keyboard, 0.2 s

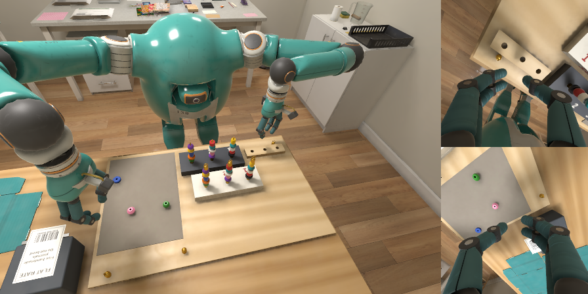R -250 450 226, 0 100 0, -23 0 -97, 22, tips 0 -21 146, 12 19 147, -12 19 147. L 191 535 571, 1 100 0, -70 1 -72, 26, tips 0 22 146, 12 -21 146, -12 -21 147. Base. Camera 622, 4 74 67, 100 -5 0

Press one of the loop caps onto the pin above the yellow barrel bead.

L> d10 f6 w4 q3 x1
